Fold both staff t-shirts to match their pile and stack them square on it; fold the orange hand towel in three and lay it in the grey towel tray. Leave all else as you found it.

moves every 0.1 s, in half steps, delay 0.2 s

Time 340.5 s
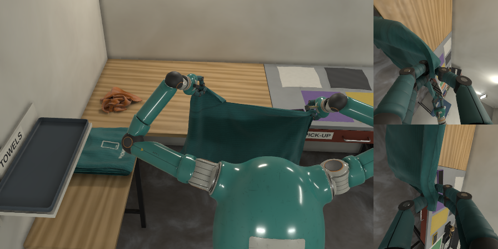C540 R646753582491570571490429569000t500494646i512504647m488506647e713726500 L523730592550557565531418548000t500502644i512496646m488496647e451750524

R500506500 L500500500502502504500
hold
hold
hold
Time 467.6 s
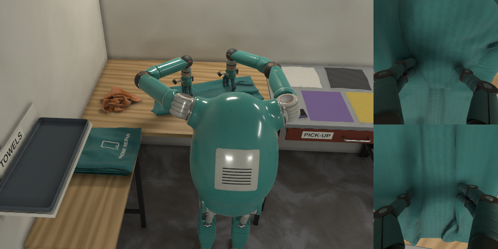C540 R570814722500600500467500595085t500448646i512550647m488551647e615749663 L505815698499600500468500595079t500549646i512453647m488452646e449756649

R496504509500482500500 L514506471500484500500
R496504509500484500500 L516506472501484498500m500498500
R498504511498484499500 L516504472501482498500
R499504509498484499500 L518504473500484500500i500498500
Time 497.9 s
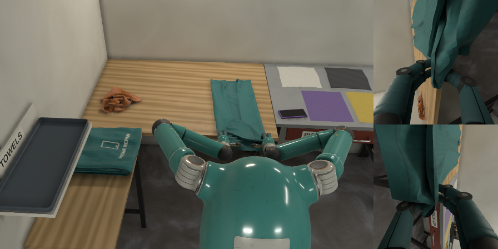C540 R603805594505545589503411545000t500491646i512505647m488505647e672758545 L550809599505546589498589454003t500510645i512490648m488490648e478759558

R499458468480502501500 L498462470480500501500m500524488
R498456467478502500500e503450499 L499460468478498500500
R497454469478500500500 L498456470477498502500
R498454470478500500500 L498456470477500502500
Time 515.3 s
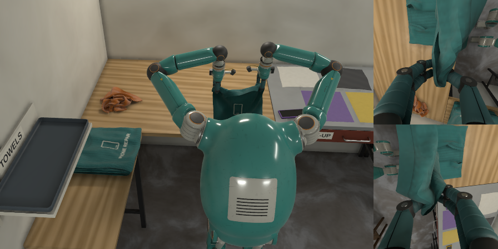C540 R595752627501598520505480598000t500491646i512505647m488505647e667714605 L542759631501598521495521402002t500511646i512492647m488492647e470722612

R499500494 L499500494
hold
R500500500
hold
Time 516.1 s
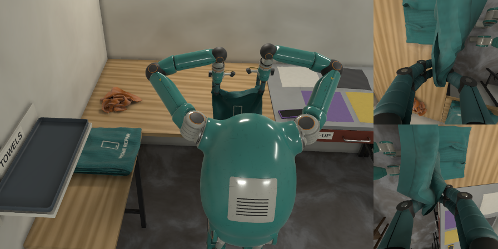C540 R595752625501598520505480598000t500491646i512505647m488505647e667713605 L542759629501598521495521402002t500511646i512492647m488492647e469722612

hold
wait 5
R499502497 L498500499
R498508492 L498506492497500501500
R497514483 L495512485
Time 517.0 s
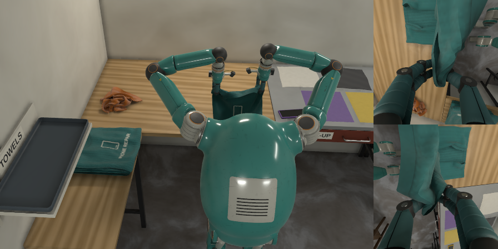C540 R595751625500598520505480598000t500491646i512505647m488505647e667713605 L542759629501598521495521402002t500511646i512492647m488492647e469722612

R496518481498502499500 L495518482497500501500
R496520481 L495520482
R497524486496500499500 L495524485496500499500
R498528489 L498526489
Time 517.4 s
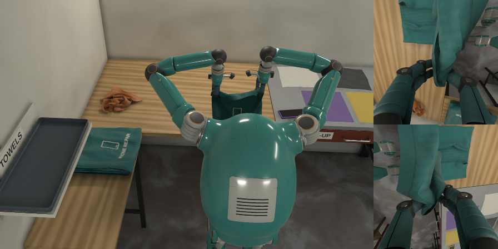C540 R594755621501598519506481598000t500491646i512505647m488505647e667714605 L541762626500598519495519402002t500511646i512492647m488492647e468723611

R499532494497500501500 L499530494496500499500
R500534500497500501500 L500534500
R499536504496500499500 L501538503497500501500
R499538504496500499500 L501538503494500501500
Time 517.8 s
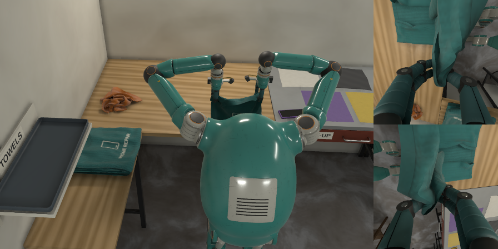C540 R594761620501598517505483598000t500491646i512505647m488505647e667717607 L540768624501599516495516402002t500511646i512492647m488492647e467726612

R501536506497500501500 L499536504
R503534509497500501500 L500532507497500501500
R504530519497500501500 L505528515497500501500
R506526528497500501500 L507524526496500499500
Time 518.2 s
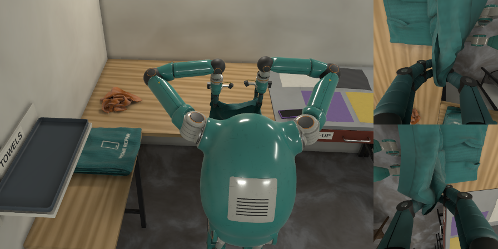C540 R594770621501599514505486599000t500491646i512505647m488505647e668722608 L540776625500599514495514401002t500511646i512492647m488492647e467730613

R508524534497500501500 L508522532e507508507
R511524538497500501500 L508520534497500501500
R510524535497500501500 L508518534
R510522535497500501500 L508520532497500501500
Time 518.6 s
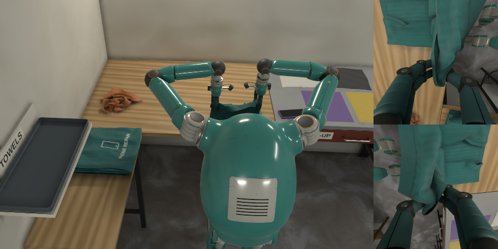C540 R595774627501599512506488599000t500491646i512505647m488505647e669726609 L542781630500599511495511401002t500511646i512492647m488492647e469732615

R507522533497500501500 L507520529
R508522532497500501500e499506502 L507520529497500501500
R507522529e499504502 L507518526496500499500
R507518529498500499500e499510504 L508516524
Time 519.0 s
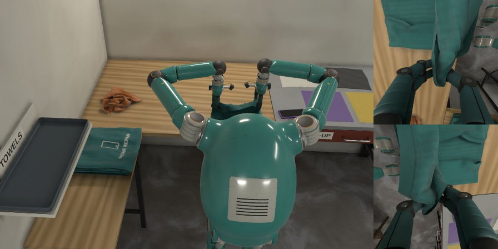C540 R597780635501600509506491599000t500491646i512505647m488504647e669729610 L544786638500600509495509401002t500511646i512492646m488492647e471736617

R507518526497500501500 L506514523498500499500
R507518526497500501500 L505516522
R508516524 L506514520497500501500
R507514522498500499500 L507514519
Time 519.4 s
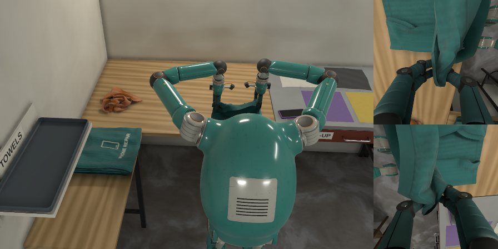C540 R599784641500600507506493600000t500491646i512505647m488504647e669732611 L545789643500600507495507400002t500511646i512492646m488492647e473738619

R507514522 L505512518
R504512519 L505510515498500499500
R502506511 L503504509
R502502504500500500500
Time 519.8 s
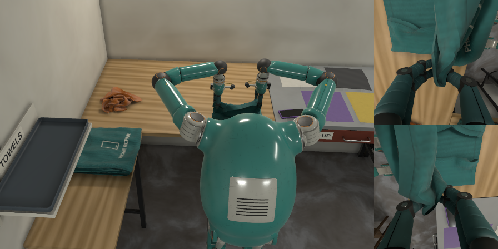C540 R600787646501600506506494600000t500491646i512505647m488504647e668734612 L546792647500600505495505400002t500511646i512492646m488492647e475740620

hold
hold
hold
hold
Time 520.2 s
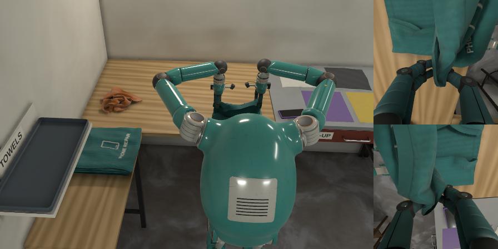C540 R601787646501600506506494600000t500491646i512505647m488504647e668734612 L547792647500600505495505400002t500511646i512492646m488492647e476740620

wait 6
R499488494 L501490496
R500476488 L502478489502500501500
R503468485 L504470486
R504466483502500501500 L504468483503500499500
R503462481 L505466482503500499500
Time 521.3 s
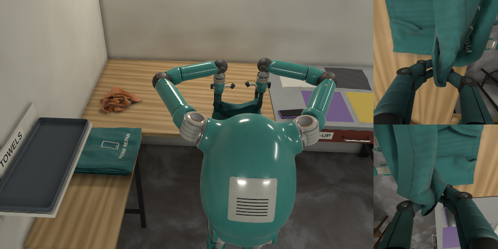C540 R601783644501600506506494600000t500491646i512505647m488504647e669732611 L547788645500600506495506400002t500511646i512492646m488492647e476738620

R503460478503500499500 L505464482503500499500
R503458478 L504460479503500499500
R504458476503500499500 L504458476504502501500
R505456474 L507460476
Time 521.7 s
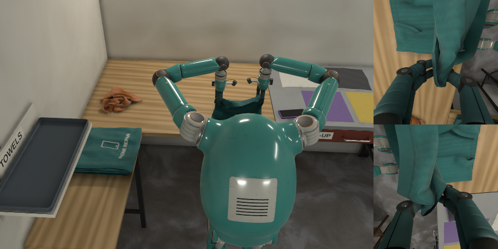C540 R601776640501600508505492599000t500491646i512505647m488504647e670728609 L548781642501600508495508400002t500511646i512492646m488492647e476734619

R506456473503498499500e506488492 L507460476503500499500e503470495
R506458473504500501500e509470482 L505460474504500501500
R504460472507500500500 L504460472507500500500
R504460472507500500500 L506462473507500500500
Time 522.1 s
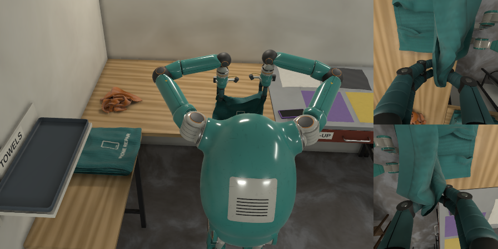C540 R603765634500599511505489599000t500491646i512505647m488504647e672723606 L549771636500599512494512401002t500511646i512492646m488492647e476728618

R503462473506500499500 L505464474507500500500
R505466474506500499500 L504466476507500500500
R504468476506500499500 L503470478506500499500
R503472478504500501500 L504474479503500499500
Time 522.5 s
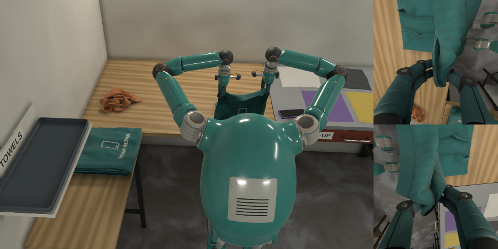C540 R603757628501599517505483598000t500491646i512505647m488504647e674718602 L550763631500598518494518402002t500511646i512492647m488492647e477723617

R503478481504500501500 L504478483503500499500
R502486489 L502486489503500499500
hold
hold
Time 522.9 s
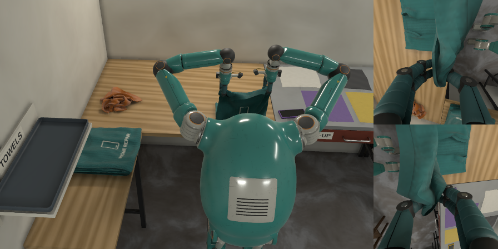C540 R604753624501598520505480598000t500491646i512505647m488504647e675715600 L551759627501598521495521402002t500511646i512492647m488492647e478720616

hold
hold
hold
hold
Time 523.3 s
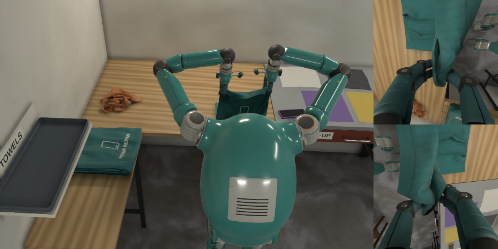C540 R604752625501598520505480598000t500491646i512505647m488504647e675715600 L551759627501598521495521402002t500511646i512492647m488492647e478720616

B494500500
B481500501
B466500501
B453500502
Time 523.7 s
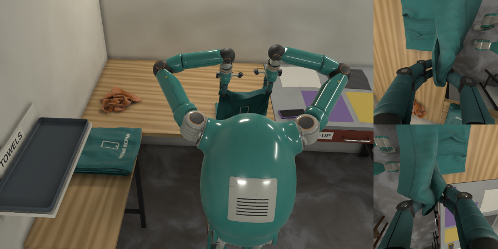C540 R604753624501598519505481598000t500491646i512505647m488504647e675715597 L551759626501598520495520402002t500511646i512492647m488492647e477720613

R499496490 B444499502
B441499502
B442499502
B447500502
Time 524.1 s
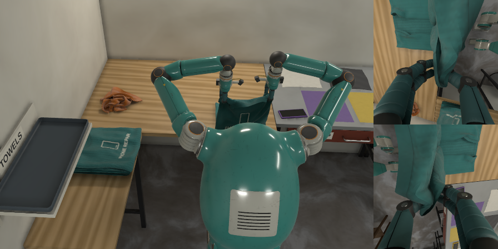C540 R602752599501598520504480598000t500491646i512505647m488504647e673715575 L549759601501598521495521402002t500511646i512492647m488492647e476720590

B457500501
B471500501
B486500501
hold
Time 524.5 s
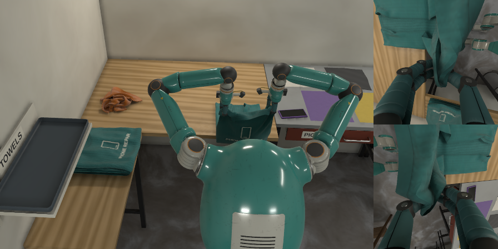C540 R601752580501598520504480598000t500491646i512505647m488504647e672715557 L548758582501598521496521402002t500511646i512492647m488492647e475720571

hold
hold
hold
hold
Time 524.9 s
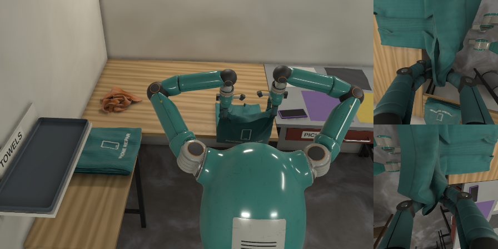C540 R601753580501598520504480598000t500491646i512505647m488504647e672715556 L548759582501598521496521402002t500511646i512492647m488492647e475720570

hold
hold
hold
hold
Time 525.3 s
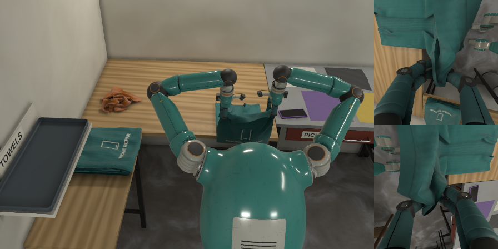C540 R601753580501598520504480598000t500491646i512505647m488504647e672715556 L548759581501598521496521402002t500511646i512492647m488492647e475720570

hold
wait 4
R500510500 L500506500
R500520500498500499500 L501512503497500501500
R502526501497502501500 L499518504
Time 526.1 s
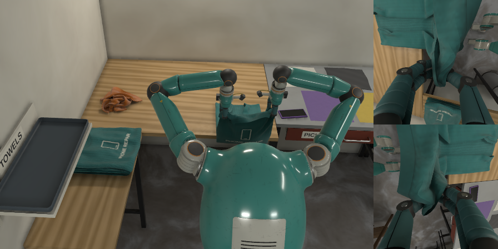C540 R601753579500598520504480598000t500491646i512505647m488504647e672715556 L548759581501598521496521402002t500511646i512492647m488492647e475720570

R500526500497502501500 L499520504496502499500
R501526498 L499518502
R501522498497500501500 L501514503497500501500
R500512500
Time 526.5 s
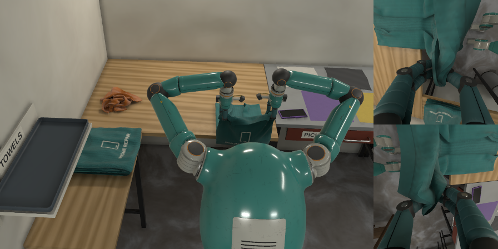C540 R601758579501598518505482598000t500491646i512505647m488504647e673718557 L548763582501598518495518402002t500511646i512492647m488492647e474723570

R500504500
hold
R500500500
hold
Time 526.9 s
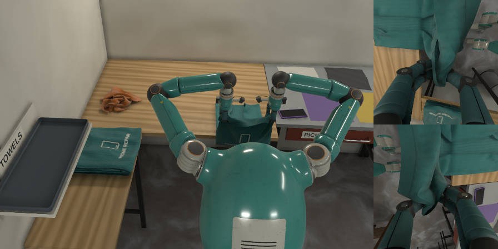C540 R601761579501598517505483598000t500491646i512505647m488504647e673719557 L548764582500598517495517402002t500511646i512492647m488492647e474723571

L500500500
hold
R501500503
hold
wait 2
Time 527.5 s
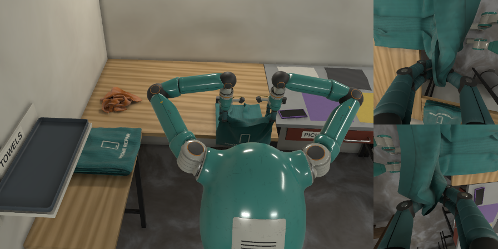C540 R601761580500598517505483598000t500491646i512505647m488504647e673719557 L548764582500598517495517402002t500511646i512492647m488492647e474723571

hold
B506500500
B519500500
B534500499
L501504513498500499500 B547500498
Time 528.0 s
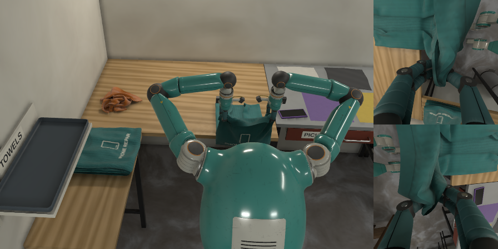C540 R601760582501598518505482598000t500491646i512505647m488504647e673719560 L548764584500598518495518402002t500511646i512492647m488492647e475723574

B555500498
L501500503 B556500499
B551500499
B542500499
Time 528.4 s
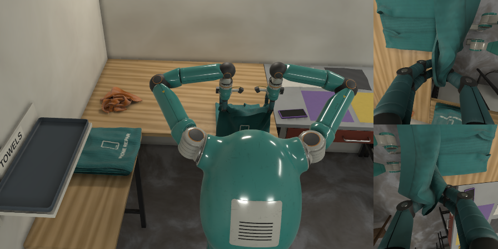C540 R603761605501599517505483598000t500491646i512505647m488504647e675719582 L549764608501599517495517402002t500511646i512492647m488492647e476723596

B527500499
B511500500
hold
hold
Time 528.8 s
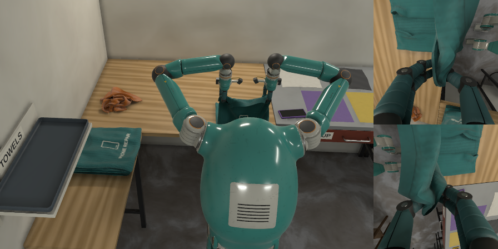C540 R604761618501599517506483598000t500491646i512505647m488504647e675719595 L550764621501599517495517402002t500511646i512492647m488492647e477723610

hold
hold
R501502503
hold
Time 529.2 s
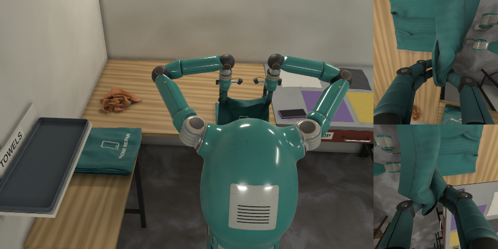C540 R603761617501599517505483598000t500491646i512505647m488504647e675719594 L550764620501599517494517402002t500511646i512492647m488492647e477723609

hold
hold
hold
hold
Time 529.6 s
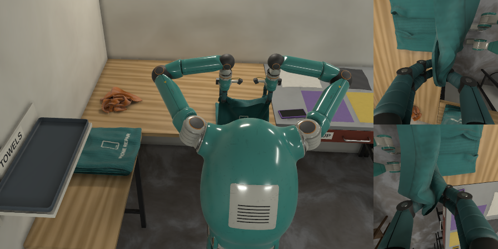C540 R603761617501598517505483598000t500491646i512505647m488504647e675719594 L550764620501599517495517402002t500511646i512492647m488492647e477723609

hold
hold
hold
hold
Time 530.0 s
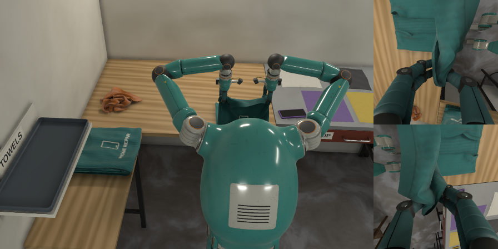C540 R603761617501598517505483598000t500491646i512505647m488504647e675719594 L550764620501598517495517402002t500511646i512492647m488492647e477723609

hold
hold
hold
hold
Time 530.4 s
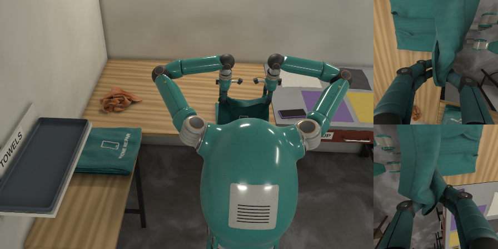C540 R603761617501598517505483598000t500491646i512505647m488504647e675719594 L550764620501598517495517402002t500511646i512492647m488492647e477723609

hold
hold
hold
hold
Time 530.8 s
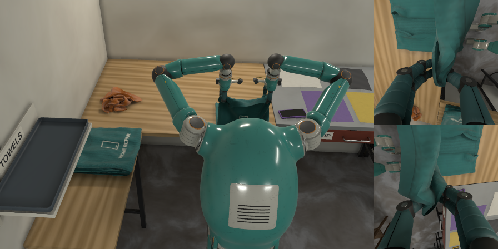C540 R603761617501598517505483598000t500491646i512505647m488504647e675719594 L550764620501599517495517402002t500511646i512492647m488492647e477723609

hold
hold
hold
hold
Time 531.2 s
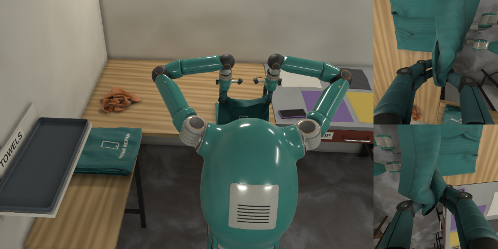C540 R603761617501598517505483598000t500491646i512505647m488504647e675719594 L550764620501599517495517402002t500511646i512492647m488492647e477723609

hold
hold
hold
hold
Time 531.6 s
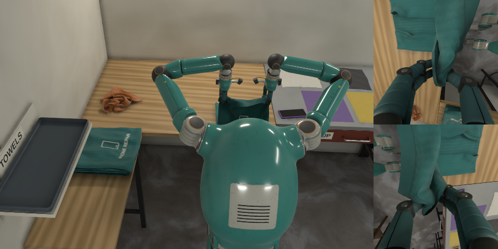C540 R603761617501598517505483598000t500491646i512505647m488504647e675719594 L550764620501599517495517402002t500511646i512492647m488492647e477723609

hold
hold
R499500502
R499504509 L500504507
R501508517498500499500 L499508516
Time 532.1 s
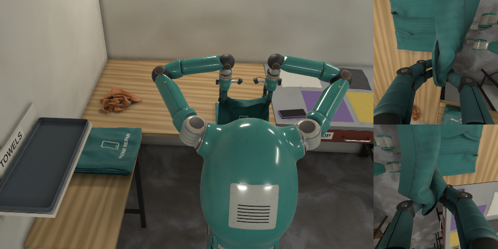C540 R603761617501598517505483598000t500491646i512505647m488504647e675719594 L550764620501598517494517402002t500511646i512492647m488492647e477723609

R502510523497500501500 L500510522497500501500
R502510523497500501500 L500510522
R501510524 L500512522497500501500
R500512526498500499500 L501514524497500501500
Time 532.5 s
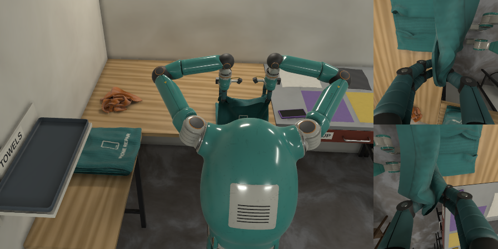C540 R604763622501599515506485599000t500491646i512505647m488504647e675721595 L550766625501599516495516401002t500511646i512492647m488492647e477725610

R500514526497500501500 L500514526497500501500
R501516527497500501500 L500514526497500501500
R500516529 L501516527
R502518530497498501500 L501518527497500501500
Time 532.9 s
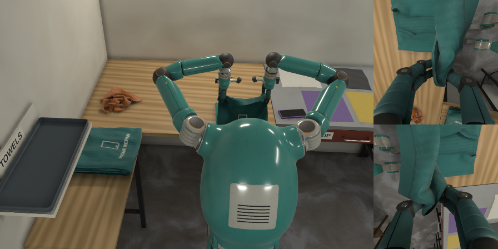C540 R604766628501599514506486599000t500491646i512505647m488504647e673723597 L550769630500599514495514401002t500511646i512492647m488492647e478727611

R502520530 L501518527
R502520530498500499500 L500520529497500501500
R502520530498500499500 L500522529
R501522532497500501500 L501522527498500499500
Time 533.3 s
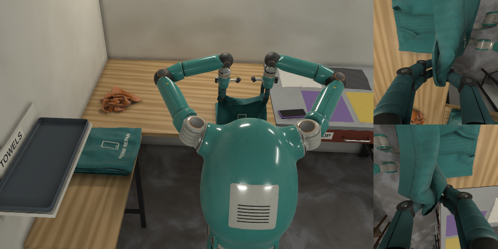C540 R604770634501599512505488599000t500491646i512505647m488504647e672726599 L550774636500599511495511401002t500511646i512492646m488492647e479730612

R502524533497500501500 L503522528498500499500
R503526531497500501500 L502524530496500499500
R502526530497500501500 L501526527
R501526532 L501526527497500501500
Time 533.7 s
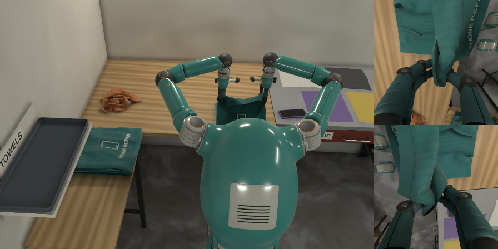C540 R604775640500600509505491599000t500491646i512505647m488504647e670730602 L551778641501600509495509401002t500511646i512492646m488492647e480734614

R502528530498500499500 L501524527
R503528528497500501500e489512509 L501526527497500501500
R502528530497500501500e490510508 L501528527497500501500
R502528530497500501500e486510510 L501528524497500501500
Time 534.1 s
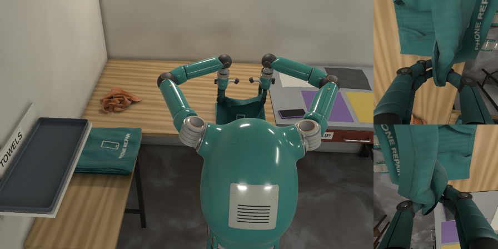C540 R605781647500600507505493600000t500491646i512505647m488504647e668733604 L551784647500600507495507400002t500511646i512492646m488492647e482737615

R501528527 L502526523497500501500
R502528526497500501500 L502526523497500501500
R501528524 L502526523498500499500
R501530524497500501500 L500526522498500499500
